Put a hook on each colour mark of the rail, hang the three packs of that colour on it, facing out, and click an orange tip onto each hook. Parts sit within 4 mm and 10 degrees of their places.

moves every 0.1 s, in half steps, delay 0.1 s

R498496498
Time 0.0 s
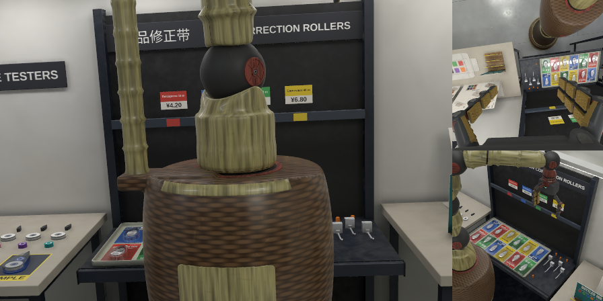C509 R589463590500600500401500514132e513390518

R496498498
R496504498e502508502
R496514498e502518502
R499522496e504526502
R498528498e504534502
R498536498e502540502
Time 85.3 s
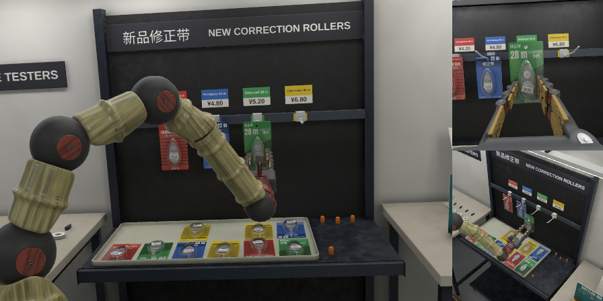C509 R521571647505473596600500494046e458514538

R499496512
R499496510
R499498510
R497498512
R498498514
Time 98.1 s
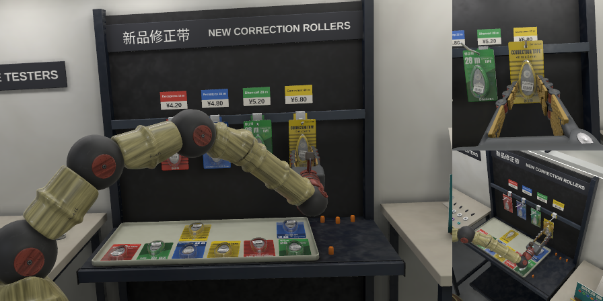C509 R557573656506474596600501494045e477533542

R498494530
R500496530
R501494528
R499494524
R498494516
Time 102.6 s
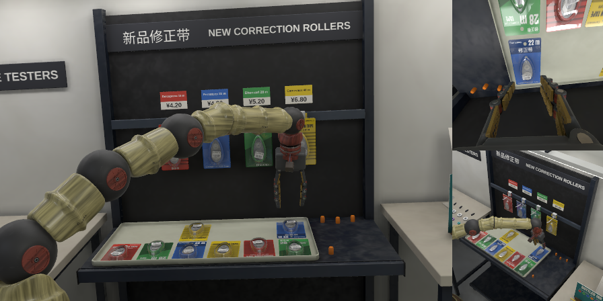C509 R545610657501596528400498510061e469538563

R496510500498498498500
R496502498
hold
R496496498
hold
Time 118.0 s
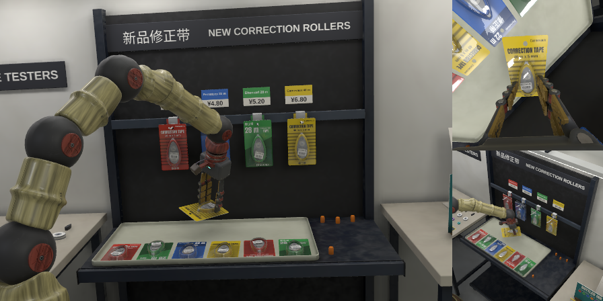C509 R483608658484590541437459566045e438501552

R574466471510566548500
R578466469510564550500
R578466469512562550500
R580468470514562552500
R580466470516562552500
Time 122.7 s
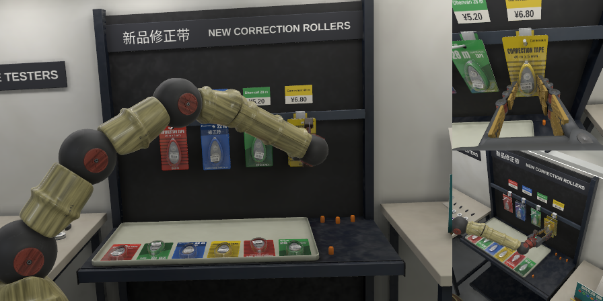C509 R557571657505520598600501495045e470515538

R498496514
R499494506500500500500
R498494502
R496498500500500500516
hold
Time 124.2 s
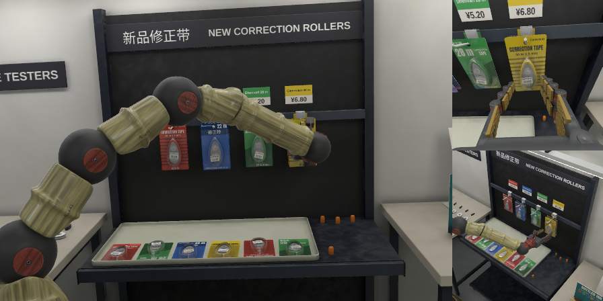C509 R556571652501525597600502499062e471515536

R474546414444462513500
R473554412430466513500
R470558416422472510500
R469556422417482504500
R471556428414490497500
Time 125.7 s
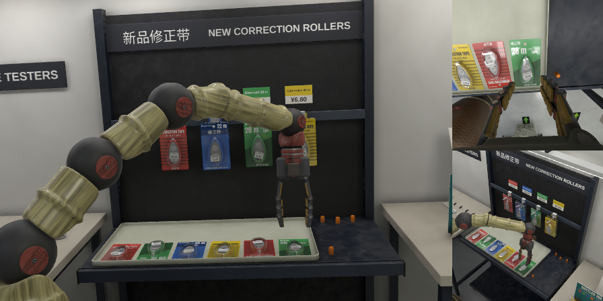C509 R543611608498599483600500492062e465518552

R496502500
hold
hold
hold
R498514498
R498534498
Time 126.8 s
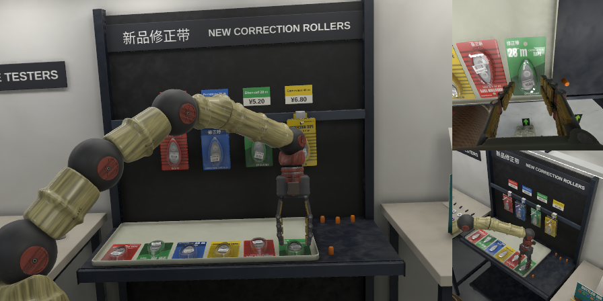C509 R542625607498598483600501492062e467523554

R498508498500498500481
R498502498
hold
hold
hold
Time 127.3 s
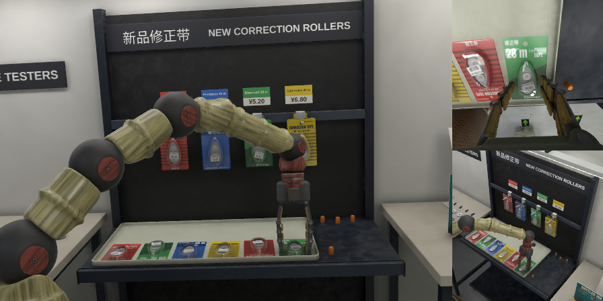C509 R542628607498598483600501493062e468524554

hold
hold
hold
R496494498
R496480498
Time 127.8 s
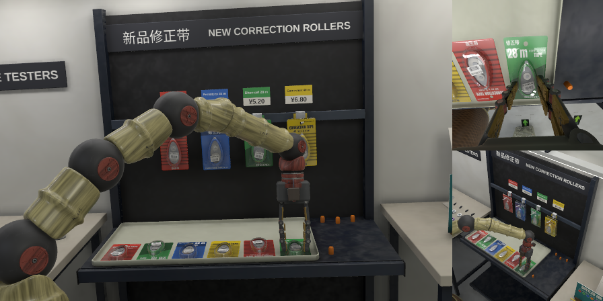C509 R542628607498598483600500493047e468524554

R496462500504500502500
R496444503512494514500
R491436507525486525500
R484432514542482537500
R475432521555480543500
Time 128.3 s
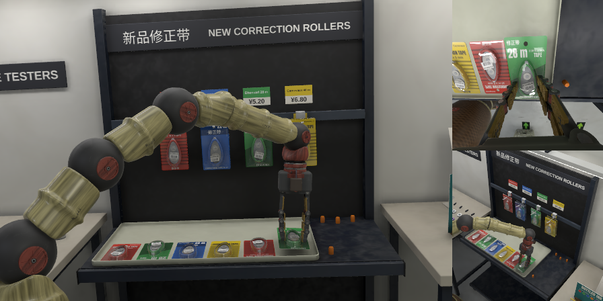C509 R541619608490599490600509498046e468521551

R472434529567480543500
R468438534574484537500
R465444538579490530500
R465446542582498524500
R464448544583508514500
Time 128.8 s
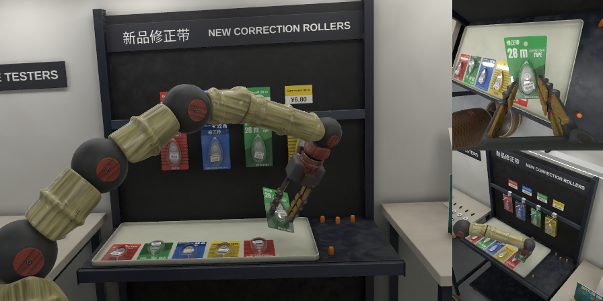C509 R534604616457582539590534527046e475518538

R464448546584520506500
R464444550579532496500
R466444550572542489500
R469446553558548485500
R473452551546550484500
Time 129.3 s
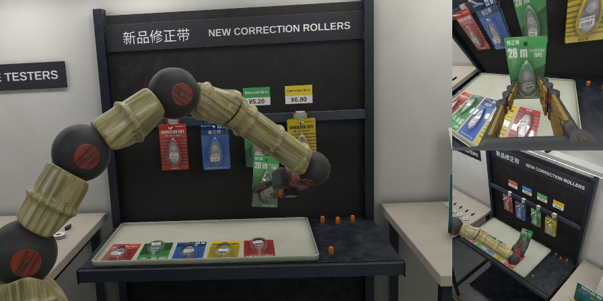C509 R526591629469535589595515527046e468508528

R480454550532544484500
R484458546522538489500
R489464539511522493500
R492472529
R498480518
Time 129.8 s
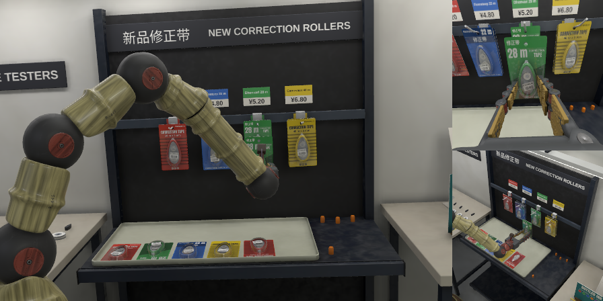C509 R521580642505511599600500495046e453501530

R499486510
Re505494507
hold
hold
hold
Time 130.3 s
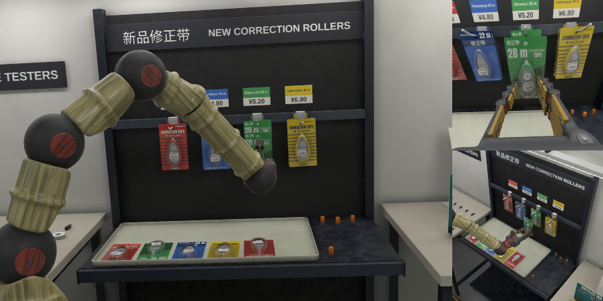C509 R521578644505511599600500495046e453500531

R498480500502502500500
R498462502
R499452510502502498500
R498454516
R500470520502502500500
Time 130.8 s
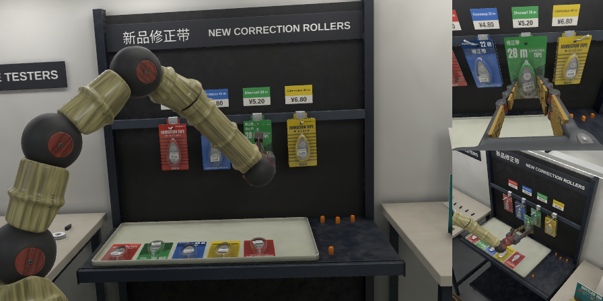C509 R521571646506509599600500494046e451498530

R500486520
R498496516
R499496512
R499496510
R499498512
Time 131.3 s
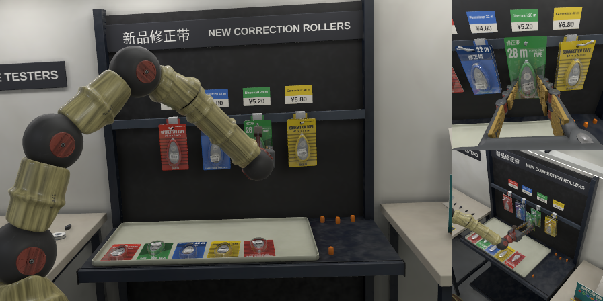C509 R521569651507509599600500493046e450498532

R498500514
R498502516
R500502518
R500502518
R498500514
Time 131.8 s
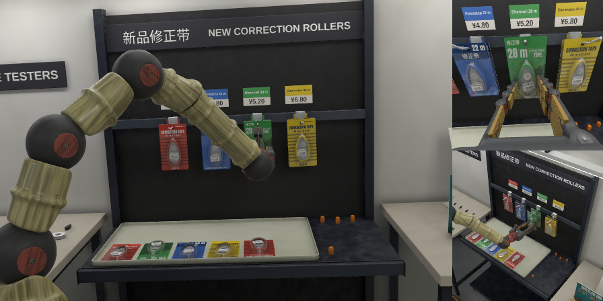C509 R522571655507509599600500493046e451499535

R499498508
hold
R498496500
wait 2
R497496510
R498496520
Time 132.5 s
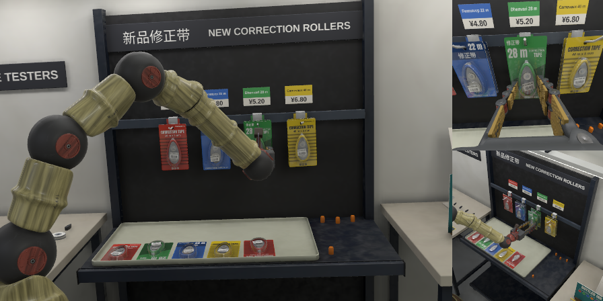C509 R522571657507509599600500493046e451500536

R499496526500498500500
R499496522
R500494514
R499496506
R498496502
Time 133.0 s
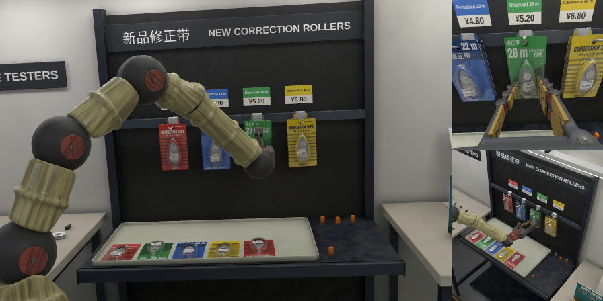C509 R522571663506509599600500494046e452502539

R496498500498500500516
R496498498
R498496498
hold
hold
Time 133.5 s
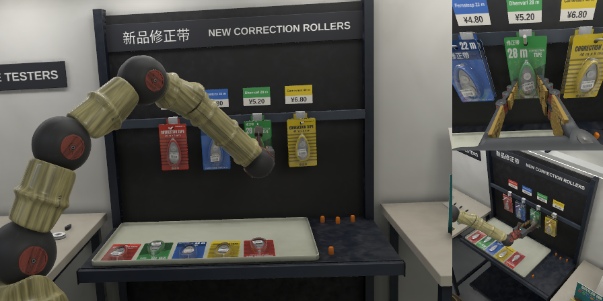C509 R522572663506510599600500494046e452502539

hold
hold
hold
R497496496
R497496479
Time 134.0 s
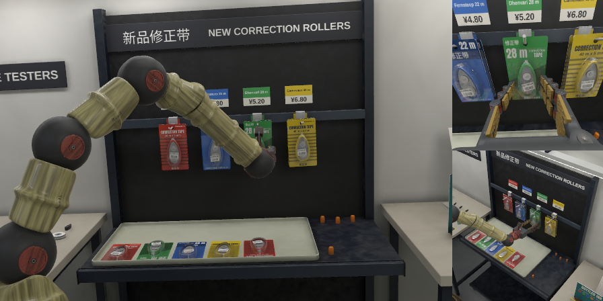C509 R522572663506510599600500494062e452503539

R495494463500498496500
R494498453496492485500
R494506451490484470500
R494514451482472453500
R492520451477464441500
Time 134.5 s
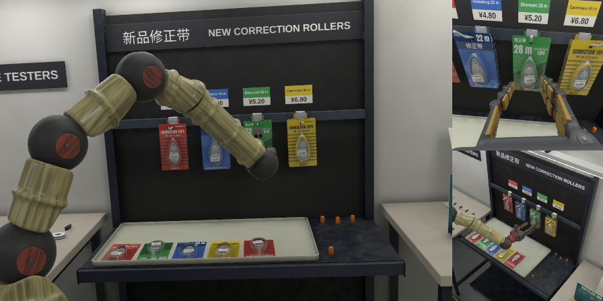C509 R521573653500514599599486502062e452500535

R492522453478460435500
R490524454478456433500
R491526459478454433500
R493524461480452433500
R493524463482452435500
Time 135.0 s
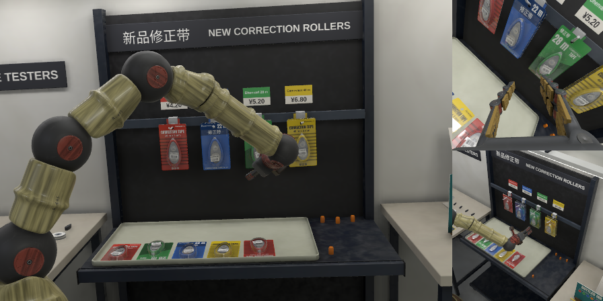C509 R520580642479538590568439541062e456500531

R492524465484450436500
R492524467484448437500
R494524469483446439500
R494526469483444439500
R494526469485444442500
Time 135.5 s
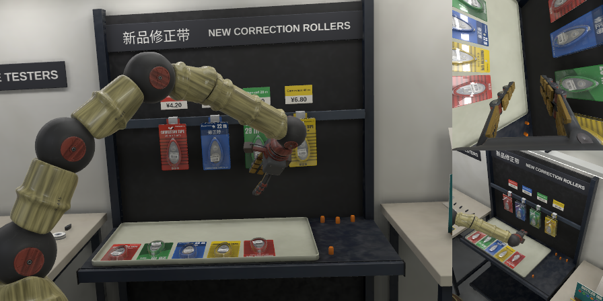C509 R519587634471564571502426568062e457501531

R494526469485442444500
R494526469485440446500
R494530469483438445500
R494530471482438447500
R494532471480438449500
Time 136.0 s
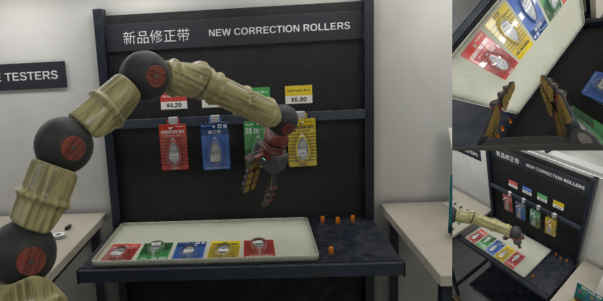C509 R518595626477586546434451557062e454500534

R496532471480438453500
R495534473479440457500
R495534477481446461500
R496532481484454468500
R496530485487464476500
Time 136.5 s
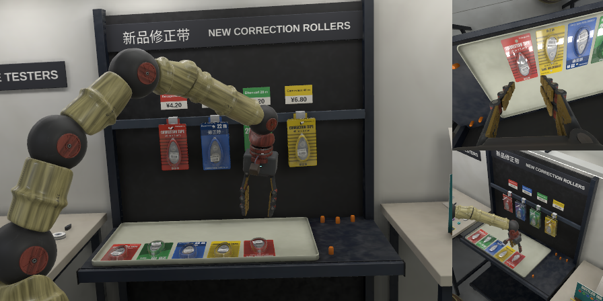C509 R517605620494597523402490517062e448498538

R497530490492478487500
R497530494495490493500
R499522496
R496512498
hold
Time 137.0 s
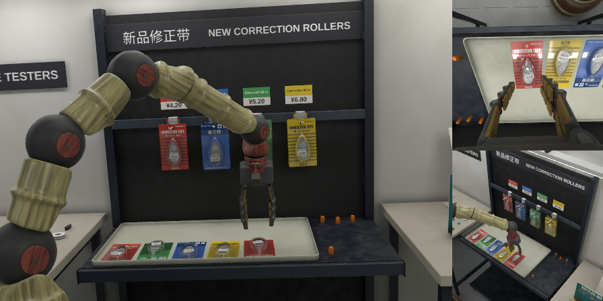C509 R517612618500599517400500503062e447500540

hold
hold
hold
R500514504
R499534508
R497552510
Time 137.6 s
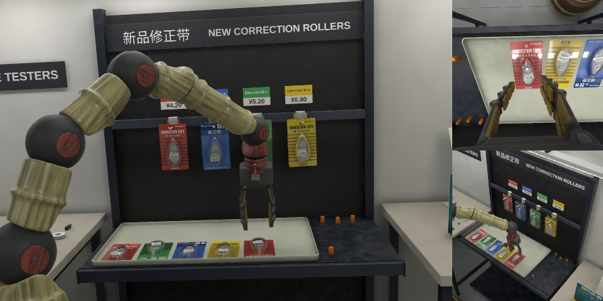C509 R517613618500598517400500504062e447500541

R497552508
R495544505
R496532501
R498516500
R498508498500498500482
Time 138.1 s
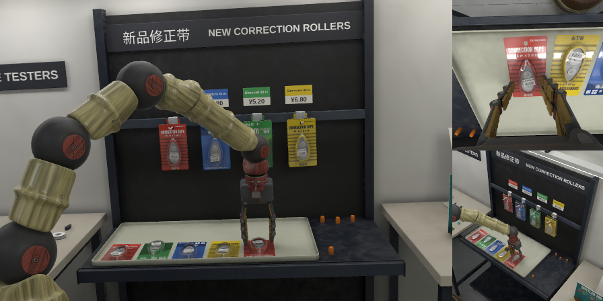C509 R517626621500599517400500504062e450506545

hold
R498498500
hold
hold
hold
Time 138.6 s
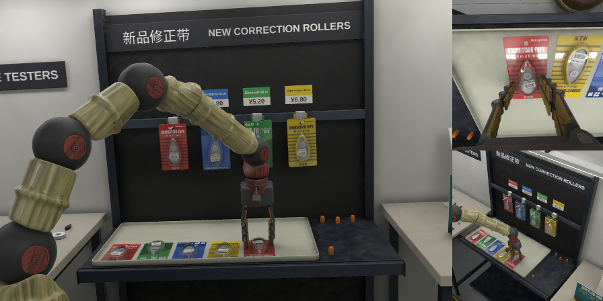C509 R517628621500599517400499503054e451506545

hold
hold
R498494498
R498480498502502500500
R496464500502504502497
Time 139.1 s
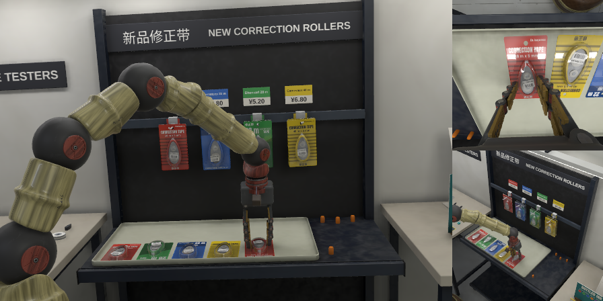C509 R517628621500599517400499503046e451506545

R492450501506514513500
R486446502511526526500
R473444505515540540500
R459444509518550551500
R448446512517554557500
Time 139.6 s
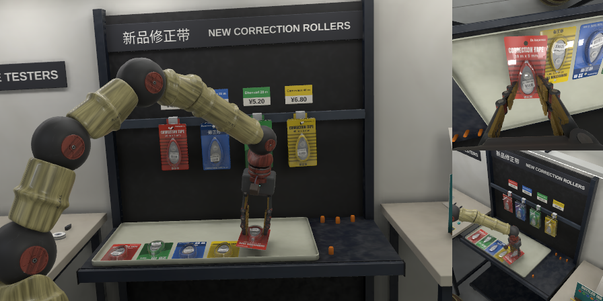C509 R514617621488596524403483519046e451503541

R442450513517556559500
R440456515515556560500
R437460516512556562500
R437462516510554564500
R436464516508554564500
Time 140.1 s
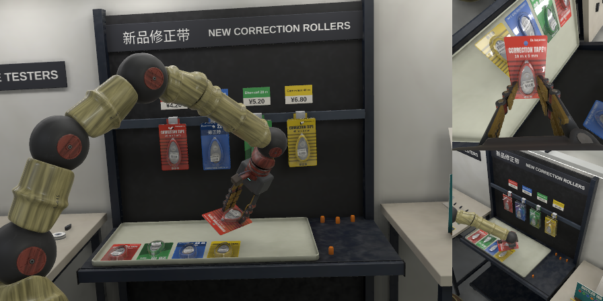C509 R500606625461578549443438554046e453501535

R436466516506554565500
R435468518506554565500
R435468518506552565500
R433470518506552565500
R435468518506550567500
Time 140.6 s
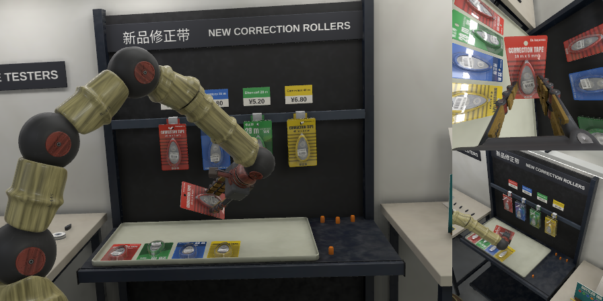C509 R484598630454550573513422561046e449497530

R435468518504550567500
R435468520504548567500
R433468522506548565500
R435468524506548565500
R436464526506548563500
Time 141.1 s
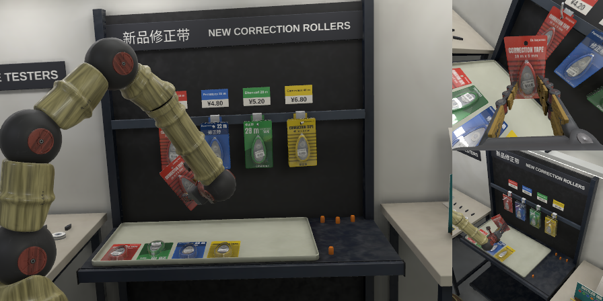C509 R468591636470524592577448538046e437492528

R442464527507546557500
R450466528508542551500
R460468527507534543500
R470468529506526533500
R481470526504514517500
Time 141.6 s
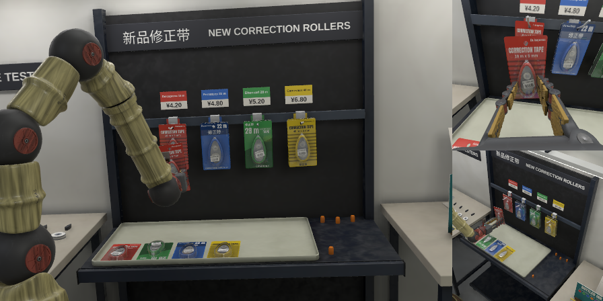C509 R454583643500512599600492501046e420487527

R489474523503506506500
R496480518
R497488510
R500492502
hold
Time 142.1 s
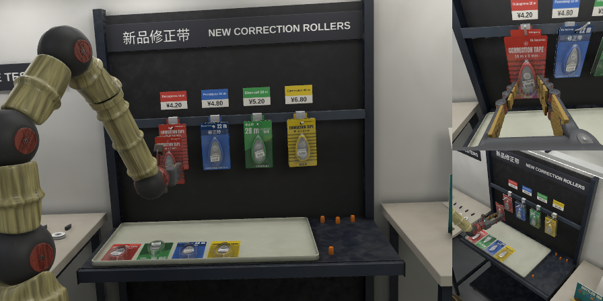C509 R451578649506510599600500494046e416486527

hold
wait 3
R500498498
hold
hold
hold
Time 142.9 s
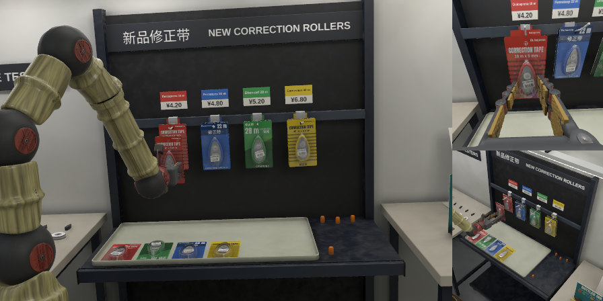C509 R451578649506510599600500494046e416486527

R500480500
R500464502
R499452508502500498500
R498456514
R500470520502500498500
R501486520
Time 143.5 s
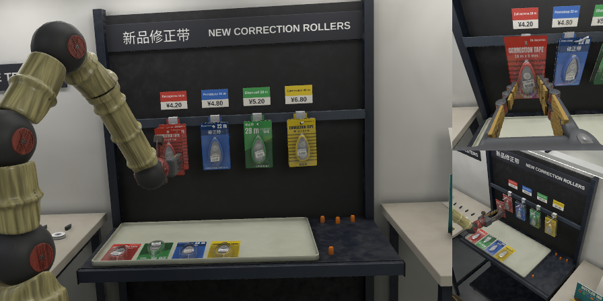C509 R451571650506509599600500494046e414483524

R500498516
R501498512
R501496510
R501496510
R501500512
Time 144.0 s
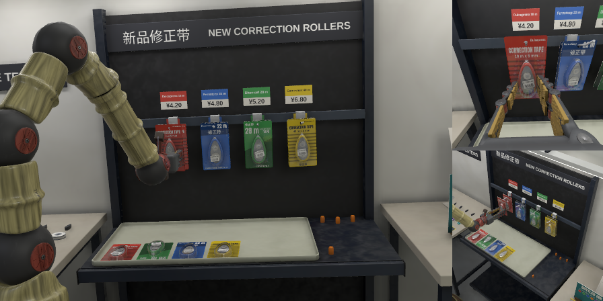C509 R452569655506509599600499494046e414484526

R500502514
R502504516
R502504518
R500502514
R499500510
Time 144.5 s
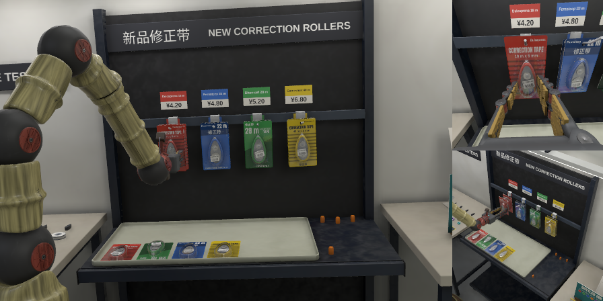C509 R452571660506509599600499494046e415485529

hold
hold
hold
R499496508
R500496520498500500500
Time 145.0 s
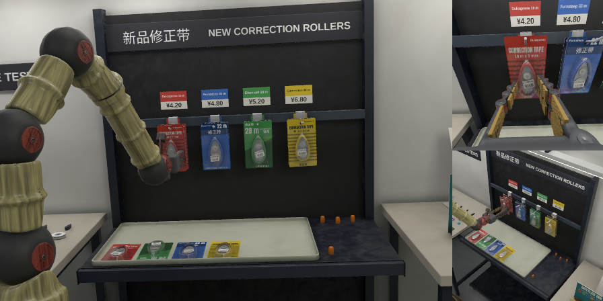C509 R452571661506509599600499494046e416486531

R501496526
R501494522
R501494512500502500500
R499496506
R500498502
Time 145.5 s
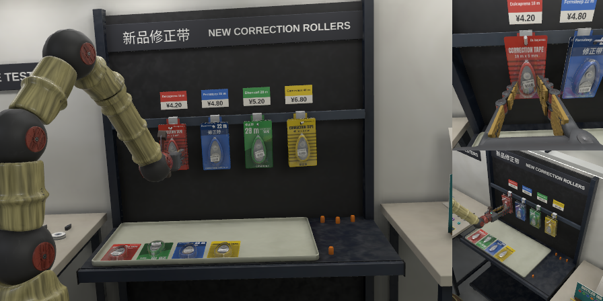C509 R452571667506510599600499494046e416487533

R500500500500500500515
hold
hold
hold
hold
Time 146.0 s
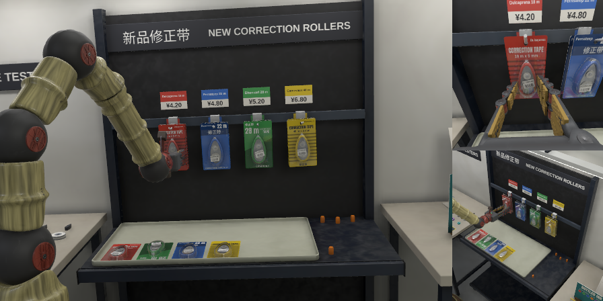C509 R452572667507510599600499494048e416487534

hold
hold
hold
R499498494
R499496480
